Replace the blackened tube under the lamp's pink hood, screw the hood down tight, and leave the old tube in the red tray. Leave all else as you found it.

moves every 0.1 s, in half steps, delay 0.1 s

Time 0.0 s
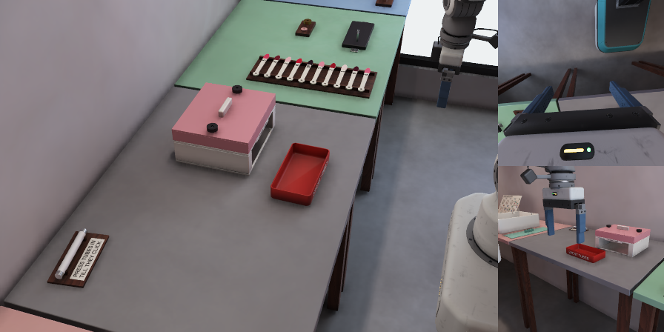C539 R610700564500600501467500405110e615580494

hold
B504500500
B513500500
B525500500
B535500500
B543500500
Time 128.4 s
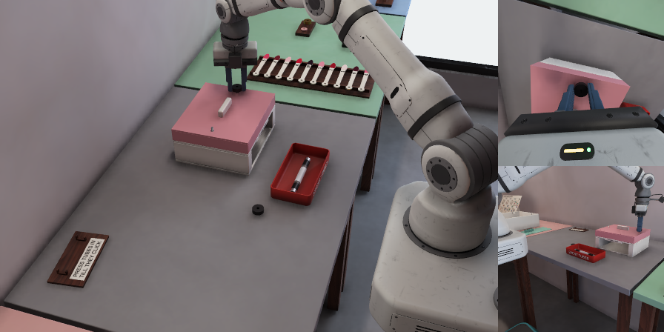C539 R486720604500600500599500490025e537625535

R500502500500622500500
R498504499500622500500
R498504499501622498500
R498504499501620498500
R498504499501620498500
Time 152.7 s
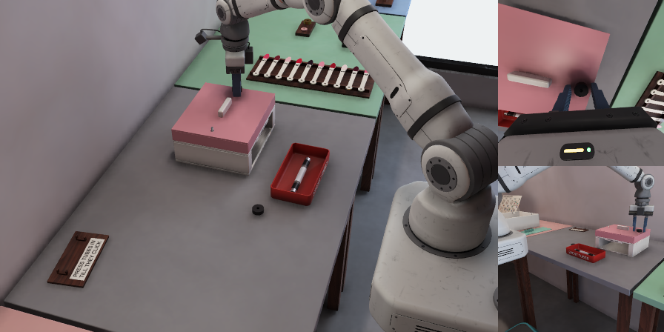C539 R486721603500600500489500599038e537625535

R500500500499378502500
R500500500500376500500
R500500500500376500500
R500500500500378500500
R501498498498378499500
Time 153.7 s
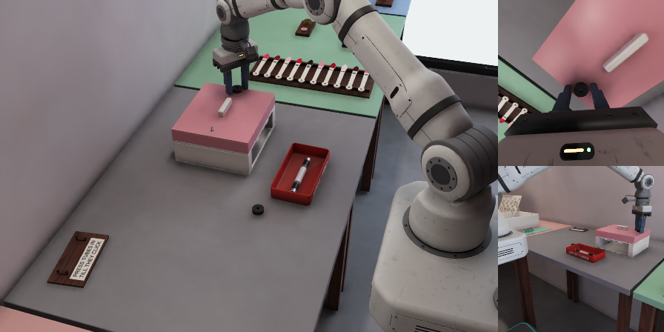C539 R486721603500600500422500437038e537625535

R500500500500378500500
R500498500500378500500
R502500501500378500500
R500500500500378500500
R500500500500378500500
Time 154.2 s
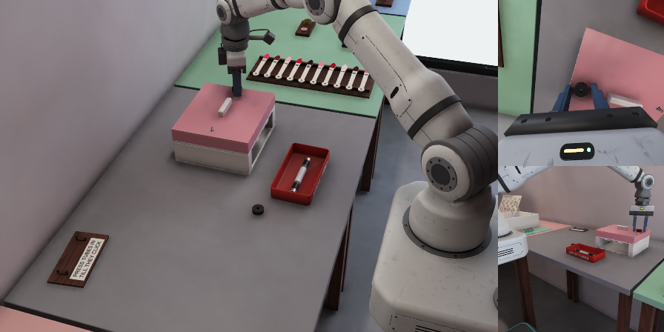C539 R486721604500600500518500402038e537625535

R500498500500384500462
R500498500500424500500
hold
hold
R500500500500500500500
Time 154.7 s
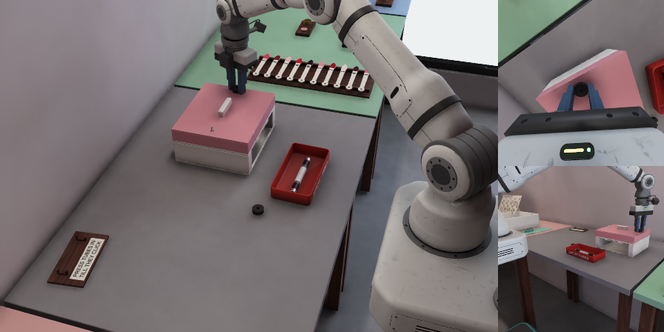C539 R486720603500600500574500433025e537625535

hold
R500500500500508500500
R500500500500548500500
R500500500500594500500
R500500500500620500500
R500500500501624498500
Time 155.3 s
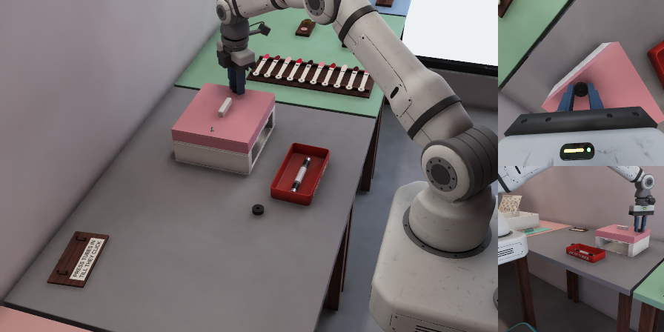C539 R486720603500600500549500413025e537625535

R500500500501624498500
R500500500501624498500
R500500500500624500500
R500500500501624498500
R500500500501626498500
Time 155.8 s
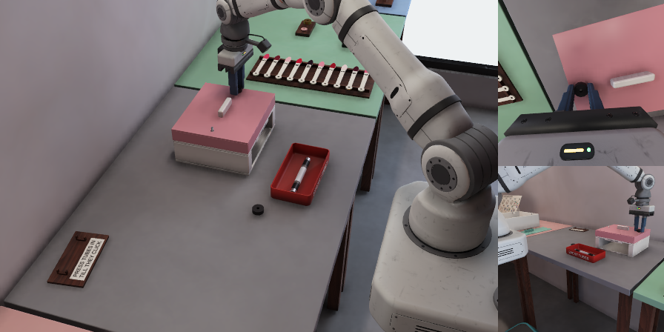C539 R486721603500600500446500416025e537625535

R500500500501626498500
R500500500501626498500
R500500500501622498500
R500500500501606498500
R500500500501588498500
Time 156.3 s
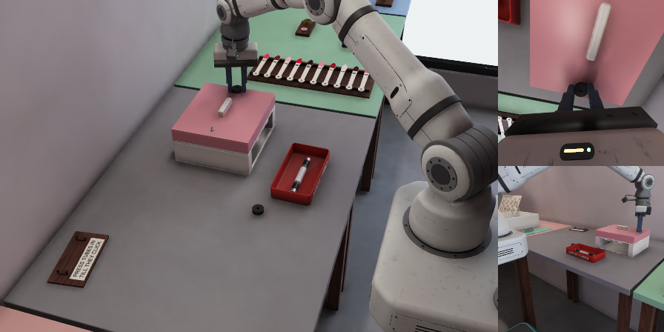C539 R486721603500600500400500508025e537625535

R500500500501580498500
R500500500501578498500
R500500500501578498500
R500500500500578500500
R500500500500580500500
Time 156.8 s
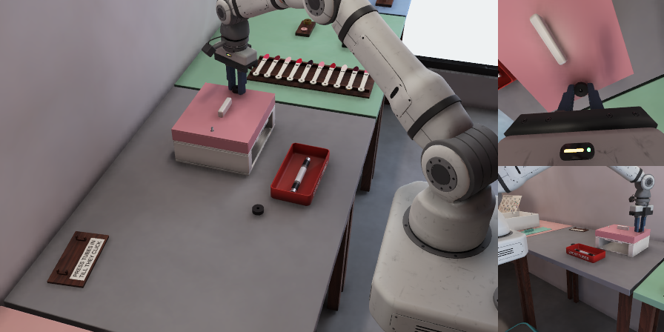C539 R486721603500600500430500572025e537625535

R500500500500576500500
R502500501500552500500
hold
R502500501500508500500
hold
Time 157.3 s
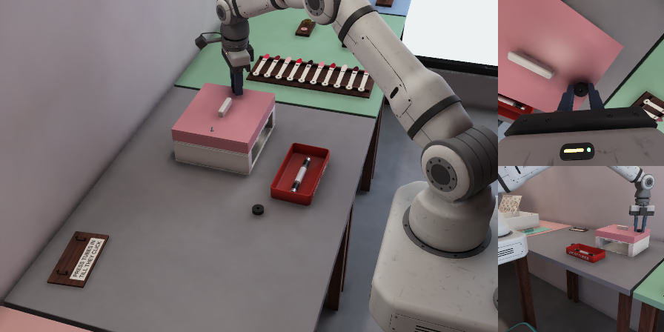C539 R486721603500600500471500596026e537625535

hold
R500500500500504500516
hold
hold
hold
hold
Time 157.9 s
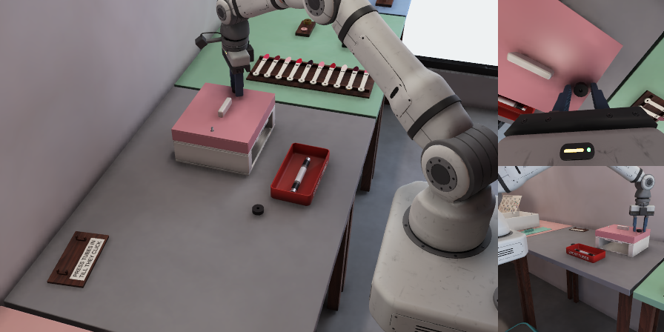C539 R486721603500600500472500596041e537625535

hold
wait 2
R500494500
R500490500
R500482500
R502476497500498500500
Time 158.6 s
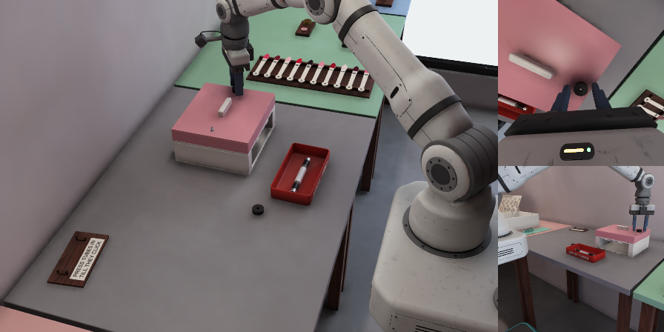C539 R485720603500600500473500596042e537624535

R505468477500486500500
R508464450500470500500
R510470414500446500500
R513482387500426500500
R516496372500410500500
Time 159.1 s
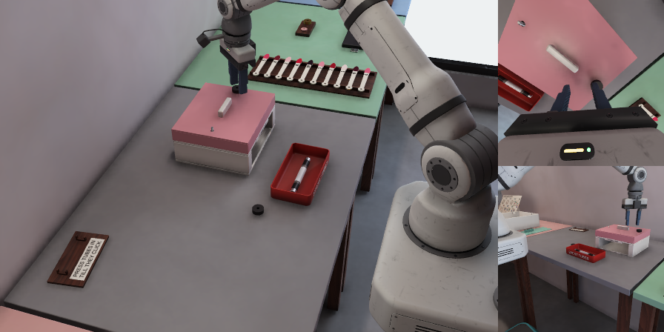C539 R487712591500600500448500585042e539614529

R518504372500398500500
R517512373498390499500
R516516375498386499500
R515522377498384499500
R517526378498382499500
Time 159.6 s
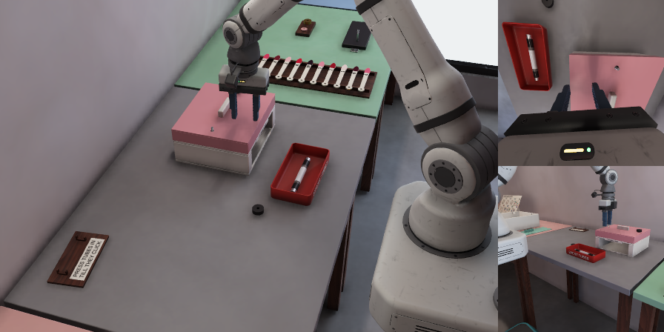C539 R492715559500600501400500510042e543597511

R517532378498382499500
R516538379498384499500
R515546381498392499500
R516556387498400499500
R513566402497414501500
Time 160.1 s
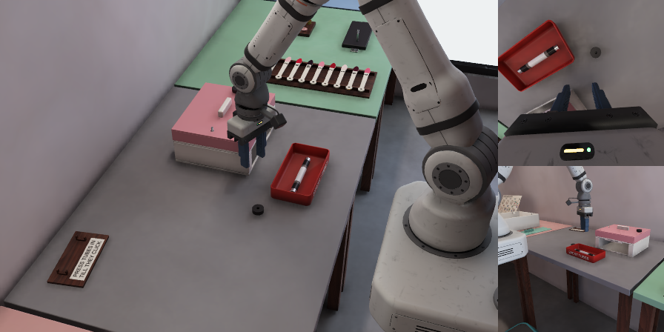C539 R496725529500600501437501422042e542591498

R510572421497430501500
R507562452500454500500
R504546476500474500500
R502522494500488500500
R501508498
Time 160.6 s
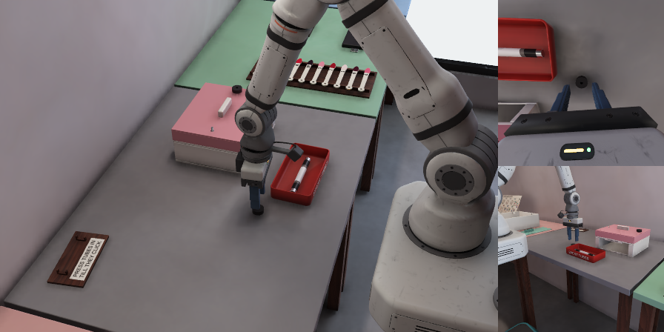C539 R499739514500600500479500402042e533595496

hold
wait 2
R500504500
R500510500500500500496
R500518500
R500522500
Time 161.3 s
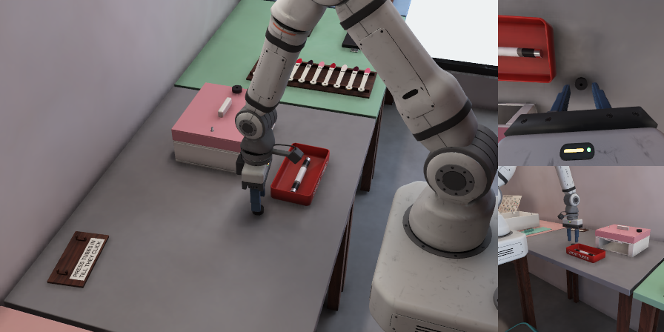C539 R499741514500600500480500402042e531597496

R501524498
R500522500
R500518500
R500514500
hold
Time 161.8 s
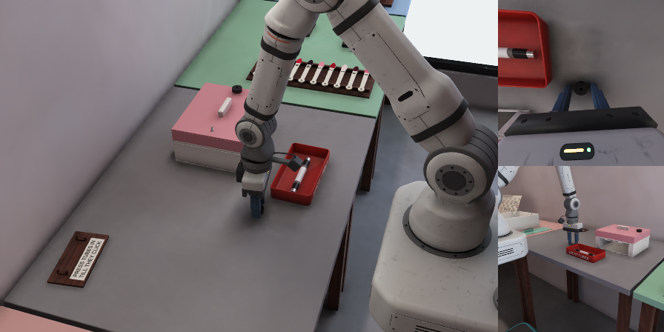C539 R499746514500600500480500402038e528601498

hold
hold
R500500500499500502462
hold
hold
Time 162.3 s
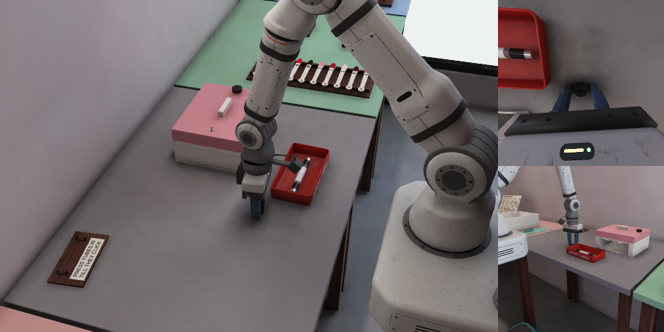C539 R498747514500600500480500402037e527601499

hold
hold
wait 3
R500490500
R499478502500498500500
R492464512500484500500
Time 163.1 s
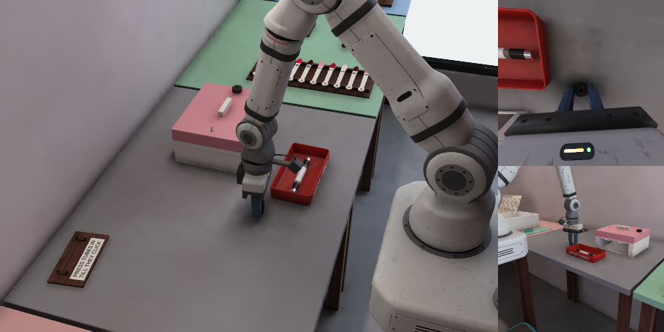C539 R499747514500600500480500402025e528601499

R485454526500464500500
R474444545500436500500
R467440559500412500500
R462442566500398500500
R462448566500392500500
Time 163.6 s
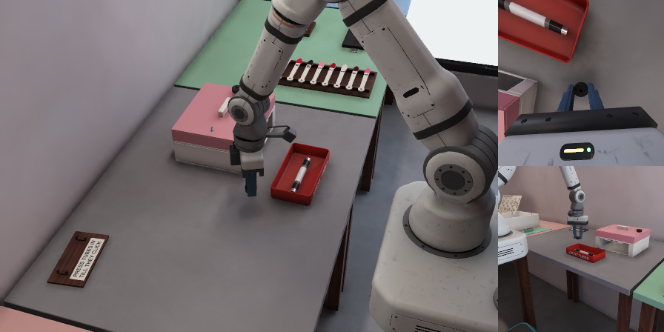C539 R494735522500600500521500402025e534596498

R464452563500390500500
R465454561500388500500
R465456561500388500500
R464456563500388500500
R462456566500390500500
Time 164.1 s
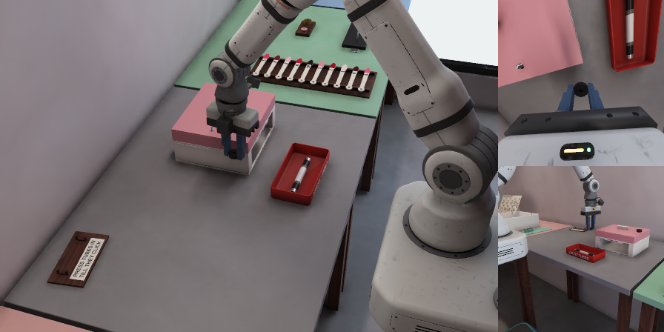C539 R484722538500600500592500461025e536596502

R461454568501392503500
R459454571499400502500
R461458568500414500500
R468472553500440500500
R480486535502464501500
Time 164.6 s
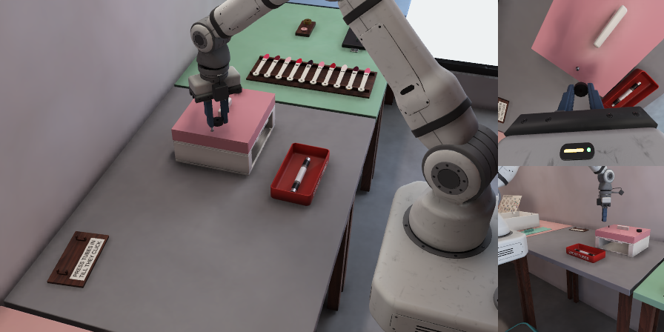C539 R474711555500600500588500547025e535600508

R491494518
R496498507500496500500
hold
R500500500500500500500
R501498498
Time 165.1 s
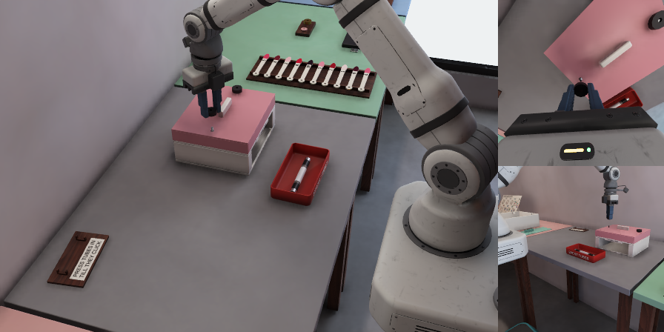C539 R471709560500600500580500560025e533603510

hold
hold
hold
R500510500
R501522498
R501536498
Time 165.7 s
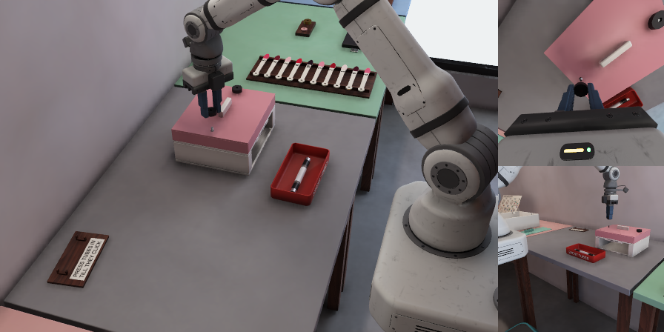C539 R471709560500600500580500560025e533603510

R501540498
R501536498
R500526500
R500518500
R500514500500508500500
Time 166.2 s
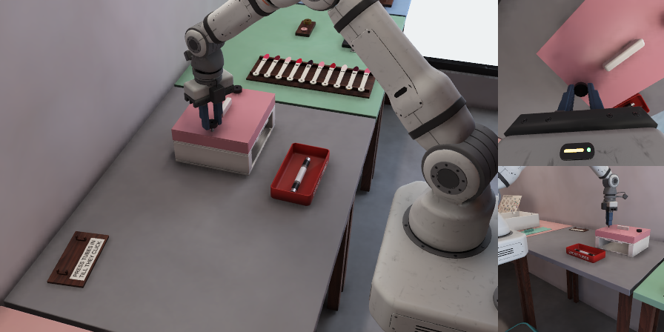C539 R471718560500600500580500560025e531606512

R501512498500546500500
R501504498500588500500
R501504498500614500500
R501504498500620500500
R501504498500620500500
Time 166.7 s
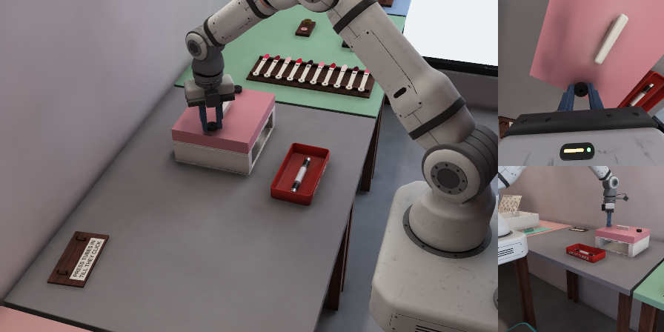C539 R471720560500600500599500514025e530607512

R501504498500620500500
R501504498500622500500
R501504498501622498500
R501504498501622498500
R501504498500620500500
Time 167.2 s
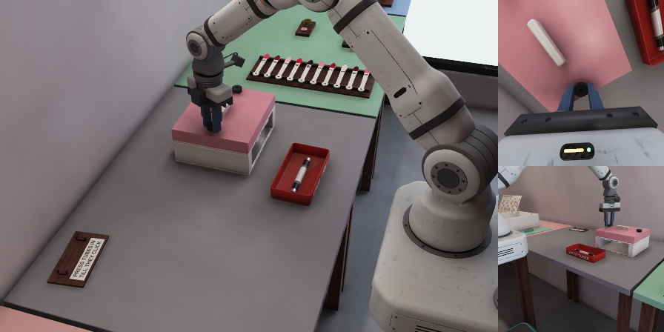C539 R471720560500600500562500422025e530607512

R500504500500620500500
R500504500500620500500
R500504500500622500500
R500504500501622498500
R500504500501622498500
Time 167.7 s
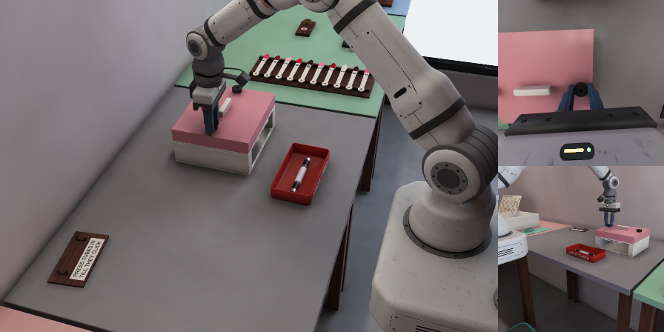C539 R471720560500600500464500407025e530607512

R500504500500620500500
R500504500500620500500
R500504500501620498500
R500504500501622498500
R500504500500622500500
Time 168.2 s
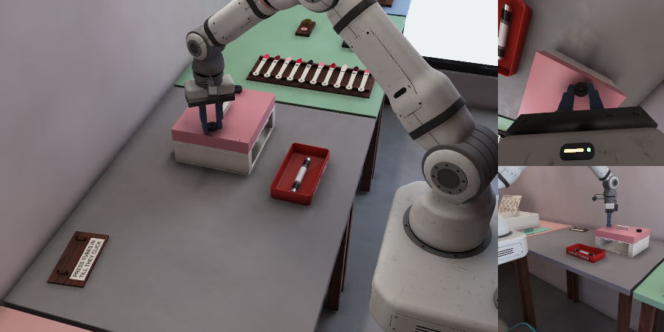C539 R471720560500600500401500484025e530607512

R500504500500620500500
R500504500501620498500
R500504500501620498500
R500504500500622500500
R500504500500622500500
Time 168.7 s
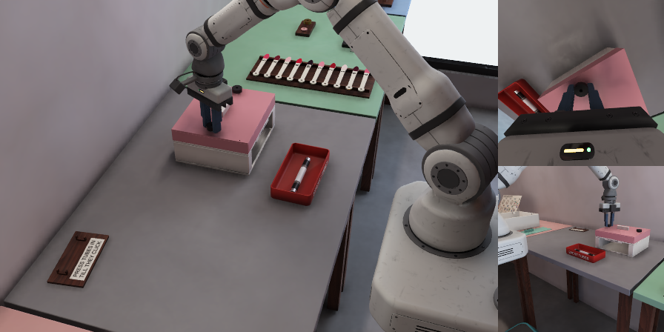C539 R471720560500600500437500577025e530607512

R501504498501622498500
R501504498501620498500
R501504498500612500500
R501504498500574500500
R501504498500532500500
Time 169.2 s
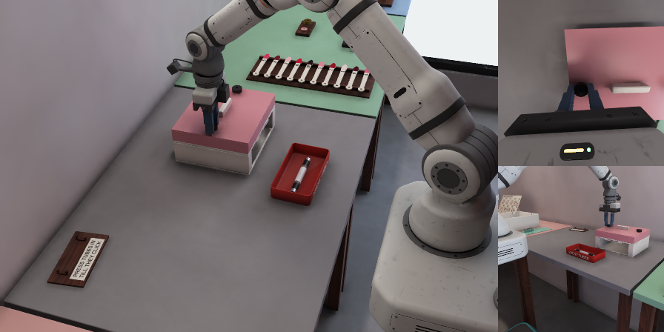C539 R471720560500600500534500594025e530607512

hold
hold
R501504498500500500513
hold
hold
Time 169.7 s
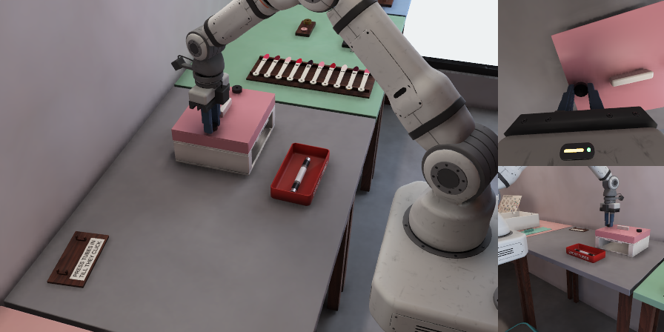C539 R471720560500600500546500589027e530607512

hold
R500498500500494500500
R500498500500454500500
R500498500500410500500
R500498500500384500500
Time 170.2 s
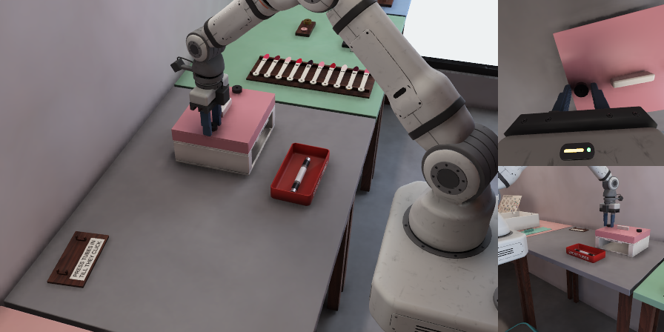C539 R471720559500600500536500593038e530607512

R500500500500380500500
R500500500498378499500
R502500501498378499500
R502498501500380500500
R500498500500380500500
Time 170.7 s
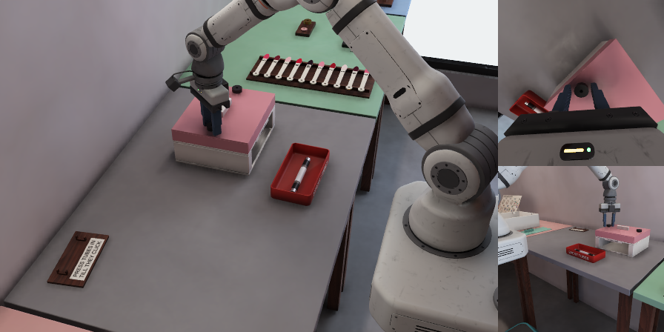C539 R471720559500600500438500578038e530607512

R500498500500380500500
R500500500498378499500
R502500501498378499500
R500500500499378502500
R500500500499380502500
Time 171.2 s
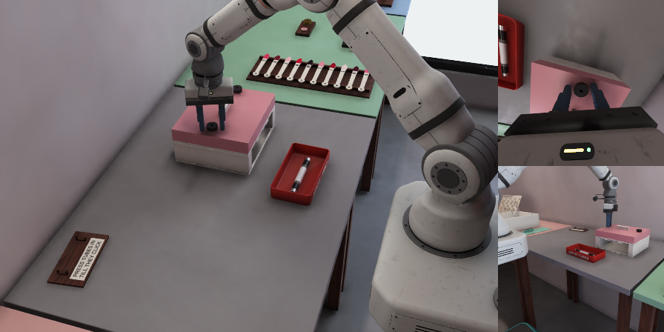C539 R471720560500600500401500485038e530607512

R500498500500380500500
R500498500500380500500
R500500500500378500500
R500500500500378500500
R500500500500378500500
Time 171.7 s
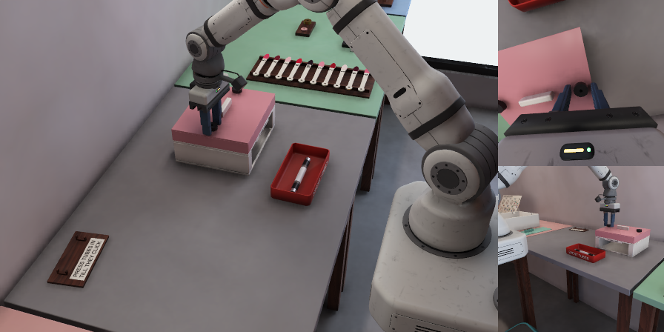C539 R471720560500600500465500407038e530607512

R500498500498380499500
R500498500498380499500
R500500500500380500500
R501500498500378500500
R501500498500378500500
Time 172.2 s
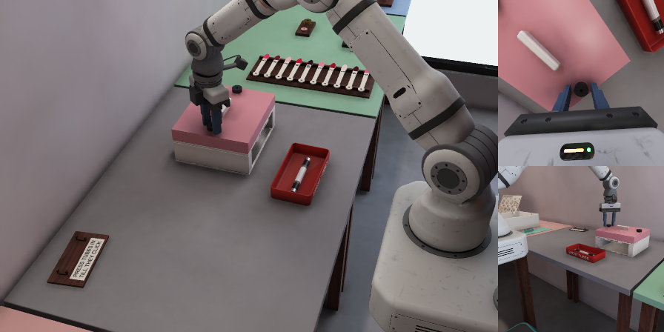C539 R471720560500600500564500423038e530607512

R500498500500378500500
R500500500499380502500
R500498500499388502462
R502500501500426500500
hold
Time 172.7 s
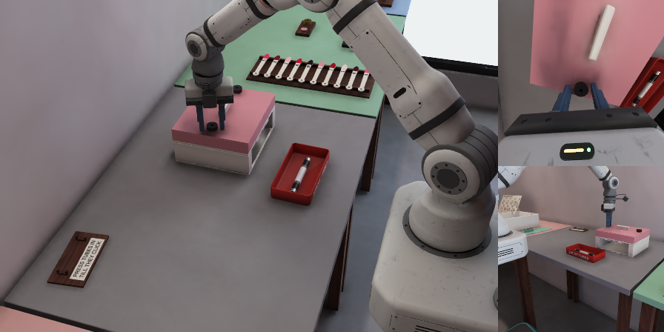C539 R471720560500600500599500516038e530607512

R500500500500494500500
hold
hold
R500500500500508500500
R500500500500548500500
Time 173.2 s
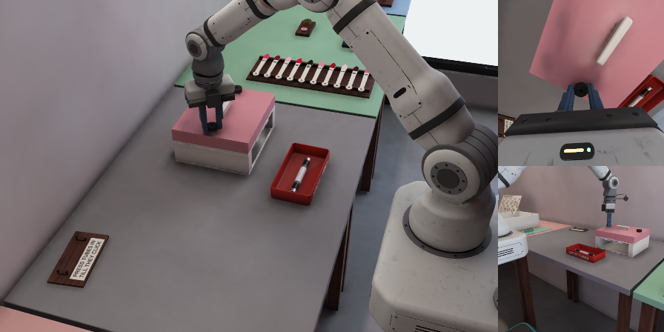C539 R471720560500600500595500530025e530607512

R500500500500590500500
R500500500500616500500
R500500500500620500500
R500500500500622500500
R500500500500622500500
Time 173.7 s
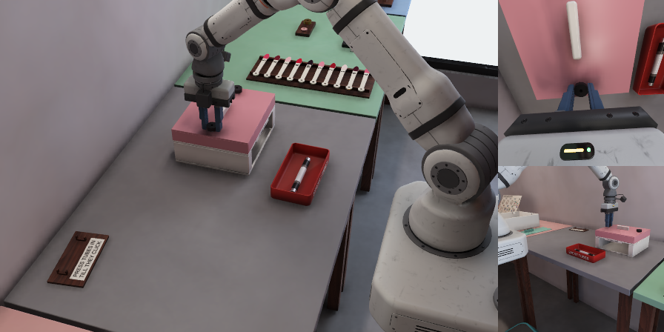C539 R471720560500600500591500459025e530607512

R500500500501622498500
R500500500501620498500
R500500500500620500500
R500500500500622500500
R500500500501622498500
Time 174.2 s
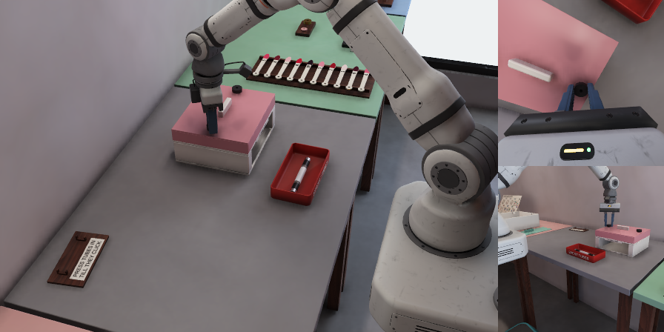C539 R471720560500600500509500400025e530607512

R500500500501620498500
R500500500501620498500
R500500500501622498500
R500500500501622498500
R500500500501620498500
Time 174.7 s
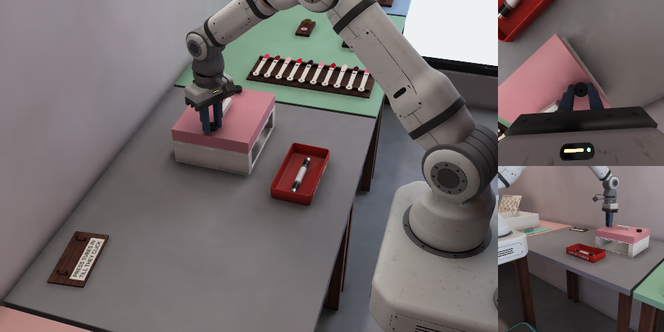C539 R471720560500600500418500443025e530607512

R500500500501620498500
R500500500501622498500
R500500500501622498500
R500500500501622498500
R500500500501620498500
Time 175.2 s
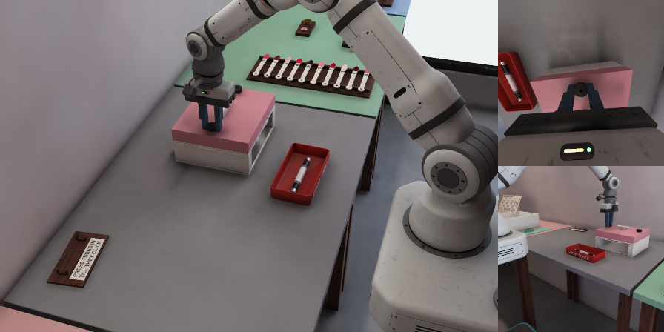C539 R471720560500600500410500544025e530607512

R500500500501620498500
R500500500501622498500
R500500500501622498500
R500500500500622500500
R500500500500614500500
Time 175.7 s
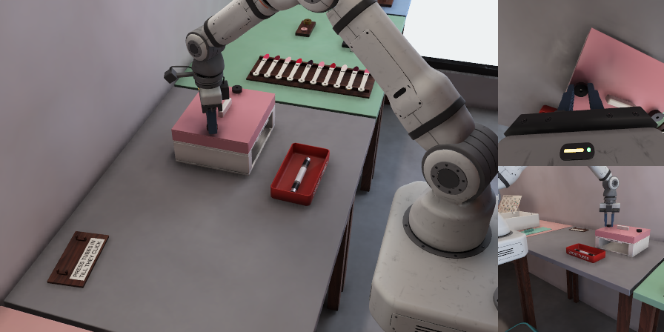C539 R471720560500600500494500600025e530607512

R500500500501574498500
R500500500500530500500
hold
hold
R500500500500500500513
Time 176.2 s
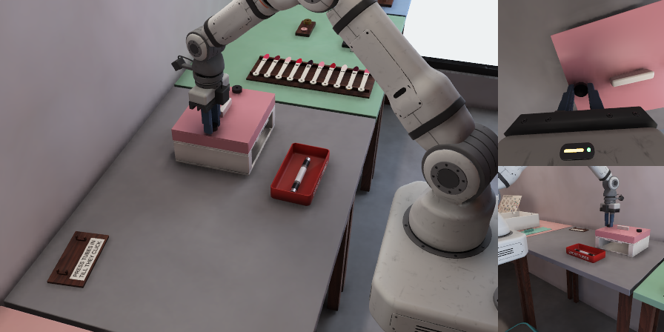C539 R471720560500600500547500588025e530607512

hold
hold
hold
R500498500500492500500
R500498500500452500500
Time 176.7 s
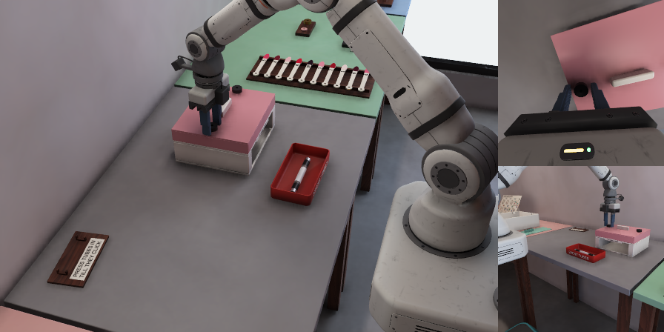C539 R471720560500600500547500589038e530607512

R500500500500410500500
R501500498500386500500
R501500498500380500500
R500498500500378500500
R502500501500378500500
